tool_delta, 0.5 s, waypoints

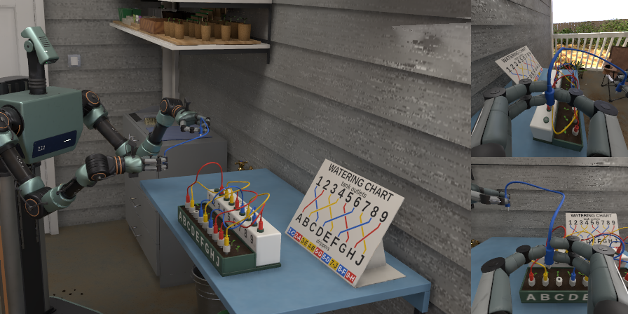R -218 572 1886, 93 -1 37, 37 -7 -93, 6, tips 0 -13 129, 12 9 130, -12 11 130. L -109 507 2065, 56 19 -80, -83 10 -56, 6, tips 0 13 129, 12 -9 130, -12 -10 130. Base. Camera 842, 1 28 96, 100 -2 0

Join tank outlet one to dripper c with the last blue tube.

R380527544501500500494t500512492i500491494m500489494 L402485580501501501494t500487492i500510494m500512494 B500500500
